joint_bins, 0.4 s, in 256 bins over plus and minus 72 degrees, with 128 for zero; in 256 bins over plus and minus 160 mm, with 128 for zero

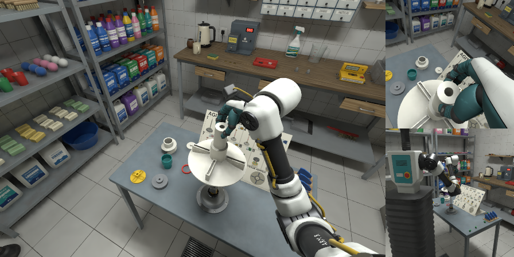R joints 24 27 132 35 -108 45, 459 -254 446, 8 35 -93, 97 -24 0, 34, tips 14 21 124, 24 70 125, 6 70 125, -10 43 56, -22 42 51. Torso joints 455. Base. Head -18 42. Camera 71 -31 845, 71 -23 -67, -31 -95 0

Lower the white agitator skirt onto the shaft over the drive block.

120 125 126 122 135 124 52 128 128 128 128 128 128 128 128 128 128 128 128 128 128 128 128 128 128 128 128 128
